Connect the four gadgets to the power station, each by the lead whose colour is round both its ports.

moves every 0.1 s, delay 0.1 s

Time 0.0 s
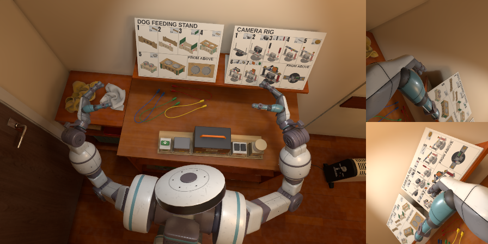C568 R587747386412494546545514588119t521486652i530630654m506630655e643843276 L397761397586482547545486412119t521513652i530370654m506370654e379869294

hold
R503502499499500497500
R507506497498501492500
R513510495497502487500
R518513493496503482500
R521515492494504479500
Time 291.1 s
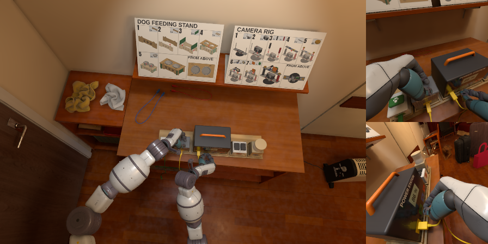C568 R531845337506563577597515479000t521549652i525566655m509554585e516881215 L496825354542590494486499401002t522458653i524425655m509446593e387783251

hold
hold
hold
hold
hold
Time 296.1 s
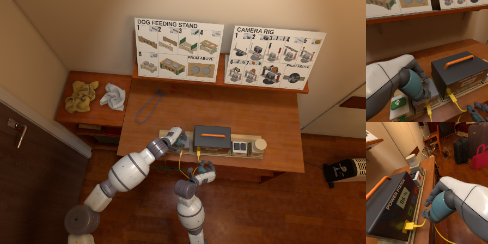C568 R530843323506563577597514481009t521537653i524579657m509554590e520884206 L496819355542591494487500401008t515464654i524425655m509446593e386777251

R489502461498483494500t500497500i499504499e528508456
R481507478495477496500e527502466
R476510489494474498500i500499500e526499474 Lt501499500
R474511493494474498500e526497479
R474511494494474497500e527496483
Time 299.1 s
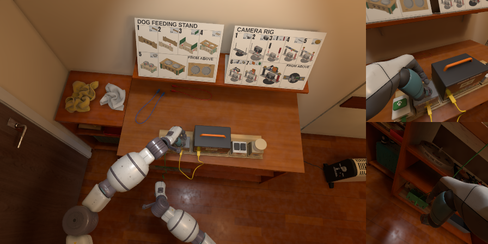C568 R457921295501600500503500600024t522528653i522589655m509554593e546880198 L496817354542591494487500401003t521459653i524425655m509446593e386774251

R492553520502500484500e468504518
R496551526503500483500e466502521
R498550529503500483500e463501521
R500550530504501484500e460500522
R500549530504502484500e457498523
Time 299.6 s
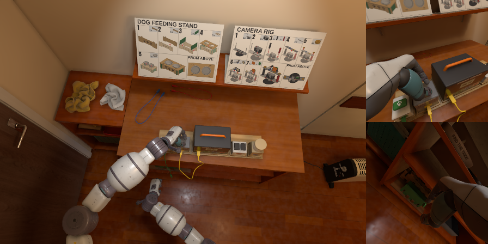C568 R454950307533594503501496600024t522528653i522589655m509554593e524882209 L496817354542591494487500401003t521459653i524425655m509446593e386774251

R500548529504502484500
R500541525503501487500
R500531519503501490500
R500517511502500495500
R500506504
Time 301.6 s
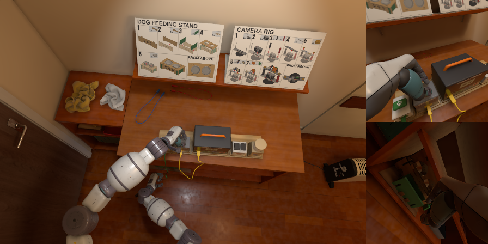C568 R455971320554584507502491600024t522528653i522589655m509554593e504880219 L496817354542591494487500401003t521459653i524425655m509446593e386774251

hold
hold
hold
hold
hold
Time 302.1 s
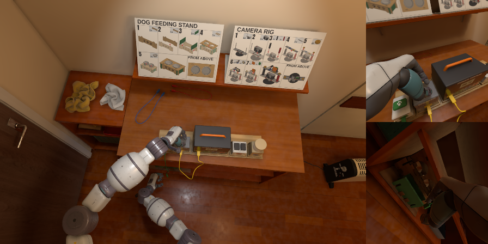C568 R455971320554584507502491600024t522528653i522589655m509554593e504880219 L496817354542591494487500401003t521459653i524425655m509446593e386774251

hold
hold
hold
hold
hold
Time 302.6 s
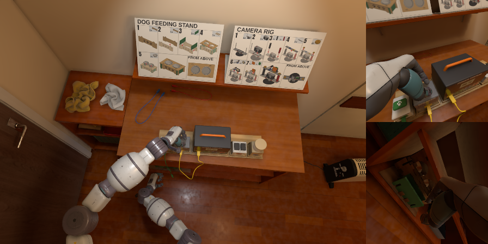C568 R455971320554584507502491600024t522528653i522589655m509554593e504880219 L496817354542591494487500401003t521459653i524425655m509446593e386774251

hold
hold
hold
hold
hold
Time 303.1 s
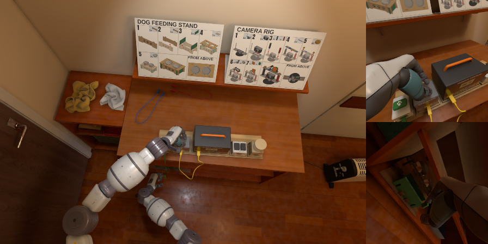C568 R455971320554584507502491600024t522528653i522589655m509554593e504880219 L496817354542591494487500401003t521459653i524425655m509446593e386774251

hold
hold
hold
hold
hold
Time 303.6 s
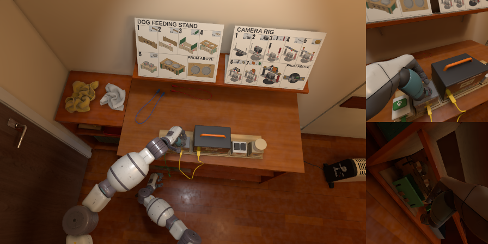C568 R455971320554584507502491600024t522528653i522589655m509554593e504880219 L496817354542591494487500401003t521459653i524425655m509446593e386774251

hold
hold
hold
hold
hold
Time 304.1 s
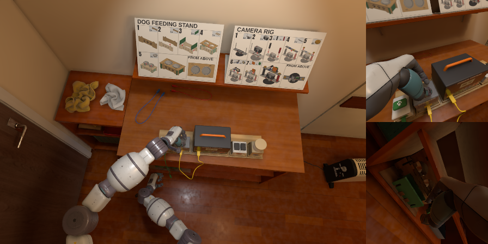C568 R455971320554584507502491600024t522528653i522589655m509554593e504880219 L496817354542591494487500401003t521459653i524425655m509446593e386774251

hold
hold
hold
hold
hold
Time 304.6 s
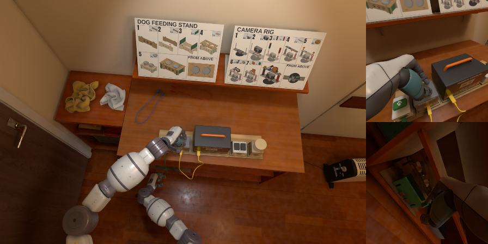C568 R455971320554584507502491600024t522528653i522589655m509554593e504880219 L496817354542591494487500401003t521459653i524425655m509446593e386774251

hold
hold
hold
hold
hold
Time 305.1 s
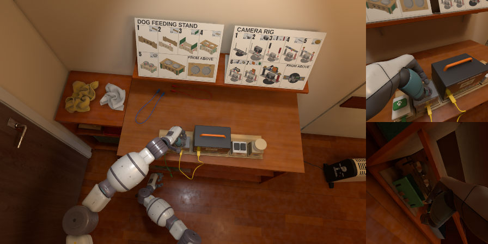C568 R455971320554584507502491600024t522528653i522589655m509554593e504880219 L496817354542591494487500401003t521459653i524425655m509446593e386774251

hold
hold
hold
hold
hold
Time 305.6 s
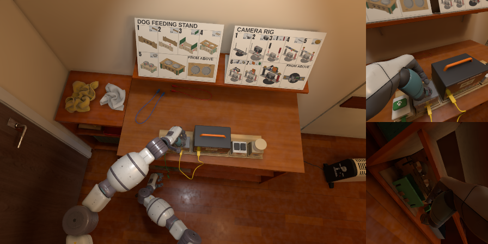C568 R455971320554584507502491600024t522528653i522589655m509554593e504880219 L496817354542591494487500401003t521459653i524425655m509446593e386774251

hold
hold
hold
hold
hold
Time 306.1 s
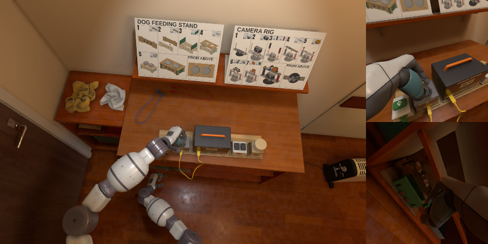C568 R455971320554584507502491600024t522528653i522589655m509554593e504880219 L496817354542591494487500401003t521459653i524425655m509446593e386774251

hold
hold
hold
hold
hold
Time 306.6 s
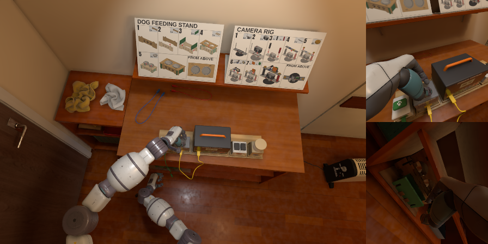C568 R455971320554584507502491600024t522528653i522589655m509554593e504880219 L496817354542591494487500401003t521459653i524425655m509446593e386774251

hold
hold
hold
hold
hold
